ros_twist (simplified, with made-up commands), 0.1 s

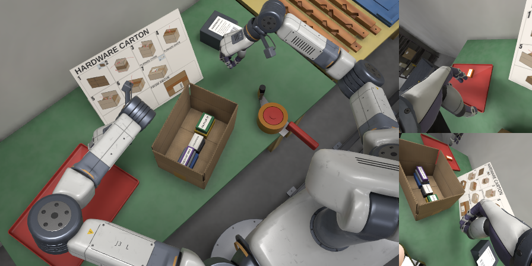R 606 -175 1039, -1 -3 -100, 42 91 -4, 0, tips 15 42 123, 22 51 126, 4 50 125, -13 51 122, -28 53 110. L 554 281 1032, -2 0 -100, -34 -94 1, 74, tips 15 -2 124, 24 -91 126, 6 -91 125, -10 -40 66, -21 -39 59. Base. Camera 103 247 2030, 33 -19 -93, -52 -86 0

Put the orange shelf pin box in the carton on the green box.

right_twist: {linear: {x: 0.000, y: 0.000, z: 0.000}, angular: {x: 0.00, y: 0.00, z: 0.00}}
right_gripper: {position: 0.000}
right_thumb: {thumb_x: 0.000, thumb_y: 0.000, thumb_z: 0.000}
right_index: {index_x: 0.000, index_y: 0.000, index_z: 0.000}
right_middle: {middle_x: 0.000, middle_y: 0.000, middle_z: 0.000}
right_ring: {ring_x: 0.000, ring_y: 0.000, ring_z: 0.000}
right_little: {little_x: 0.000, little_y: 0.000, little_z: 0.000}
left_twist: {linear: {x: 0.057, y: 0.278, z: -0.107}, angular: {x: -0.09, y: -0.26, z: 0.92}}
left_gripper: {position: 0.075}
left_thumb: {thumb_x: 0.000, thumb_y: 0.000, thumb_z: 0.000}
left_index: {index_x: 0.000, index_y: 0.000, index_z: 0.000}
left_middle: {middle_x: 0.000, middle_y: 0.000, middle_z: 0.000}
left_ring: {ring_x: 0.000, ring_y: 0.000, ring_z: 0.000}
left_little: {little_x: 0.000, little_y: 0.000, little_z: 0.000}
cmd_vel: {linear: {x: 0.000, y: 0.000}, angular: {z: 0.00}}
